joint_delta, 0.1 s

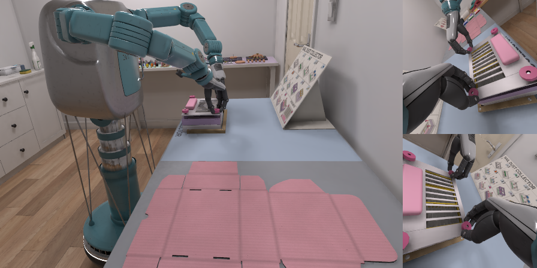R joints 93 41 -110 109 53 -39 43, 487 -99 89, 0 0 -100, 72 69 0, 18, tips 14 31 124, 24 64 125, 6 63 125. L joints 104 36 -125 100 100 -22 -14, 486 101 91, 1 0 -100, -36 93 0, 17, tips 15 -31 124, 24 -62 125, 6 -64 124. Torso joints 299. Base. Camera 564 -1113 418, -13 91 -39, 99 11 -6

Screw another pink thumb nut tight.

R451488555538376355717485t503511497i499496498m500496498 L410508632422658353176485t502486496i499504499m500505499 B500500500
